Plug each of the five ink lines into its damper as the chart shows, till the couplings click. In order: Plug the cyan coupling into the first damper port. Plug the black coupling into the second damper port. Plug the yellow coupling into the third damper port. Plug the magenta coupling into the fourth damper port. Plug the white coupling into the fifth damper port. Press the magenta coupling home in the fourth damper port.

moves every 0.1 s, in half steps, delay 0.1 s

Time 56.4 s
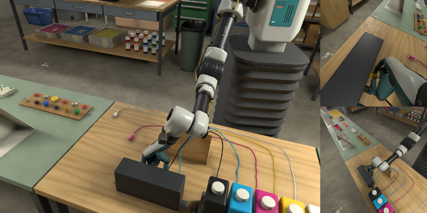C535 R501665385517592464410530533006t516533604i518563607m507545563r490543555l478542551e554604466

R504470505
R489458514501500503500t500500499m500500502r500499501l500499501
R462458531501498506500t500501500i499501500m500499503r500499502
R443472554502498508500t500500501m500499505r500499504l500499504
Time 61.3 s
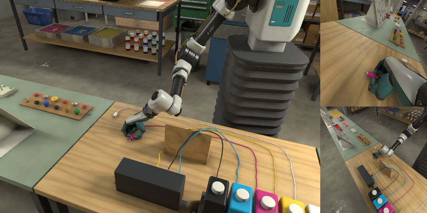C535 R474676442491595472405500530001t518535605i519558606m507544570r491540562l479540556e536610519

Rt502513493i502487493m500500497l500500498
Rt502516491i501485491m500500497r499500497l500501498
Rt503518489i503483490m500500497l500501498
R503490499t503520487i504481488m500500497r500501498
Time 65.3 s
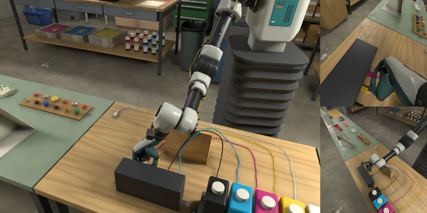C535 R492665390517592465411530534002t518535605i518558607m507545562r490543556l478542551e549602468

R499492478t505521487i504480488
R499490478t506521487i505479487
Rt505522487i505477485
hold
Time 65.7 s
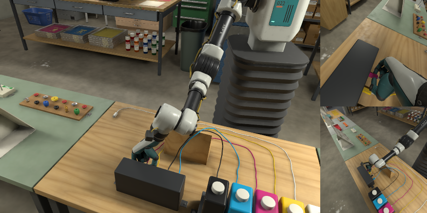C535 R492665389517592464411530534000t516536604i518558607m507545562r490543556l478542551e549601466

hold
R502494497t504517490i504482489
R503496502500500500500t501506497i501493497
R502496504t500499500i500501500
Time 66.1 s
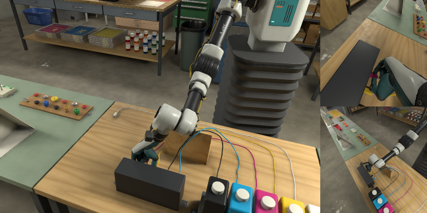C535 R492665389517592464411530534000t516537604i518558607m507545562r490543556l478542551e548601466

Rt500497501i500502500
Rt500495501i500504500
hold
hold
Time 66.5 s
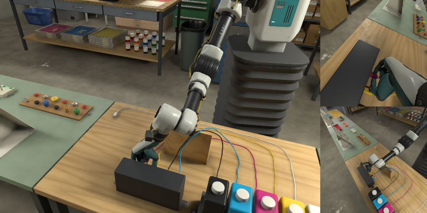C535 R492665389517592465411530534005t516533605i518562608m507545562r490543556l478542551e548601466

Rt500499499
R503494502
R502478504t499499499
R500462512
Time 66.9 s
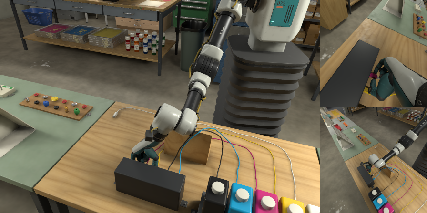C535 R492665389517592465411530534008t516531605i518564608m507545562r490543556l478542551e548601466

R489458538501500503500t500500501m500499502r500499502l500499501
R480468567501498506500t501500501m500499505
R468486593502498508500t501499501i499501500m500499506r500498506l501498505
R462498604502496508500t501499501m500500506r500499503l501499504
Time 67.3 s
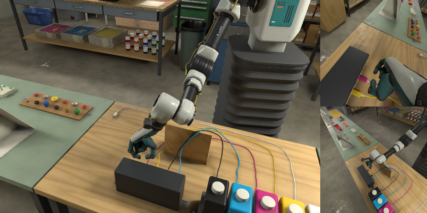C535 R489658398515593465410527534008t516531605i518564608m507544566r490542557l478541552e545605476

R460506607502496508500t501499501m499500506r500498506
R459506609502498508500m499500505r500499505l501498503
R462506608502498508500
R459506609502498508500m500500502l501499502
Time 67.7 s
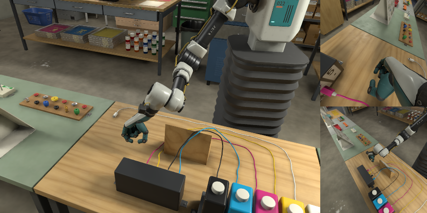C535 R481660417510594467408521533010t517530606i517565608m506544572r490540564l479539556e535608499

R460506607504498509500r500500501l500500501
R459506609504498509500
R460506607502498508500l500501501
R458506606502498508500
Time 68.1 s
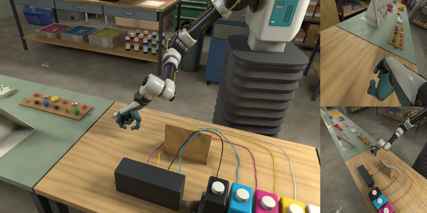C535 R471662442503595469406514532010t517530606i517565608m506544574r490540566l479538558e523600522

R458506606501498510500l500501501
R460506607503496511500
R459506609504496509500
R461506605504498509500
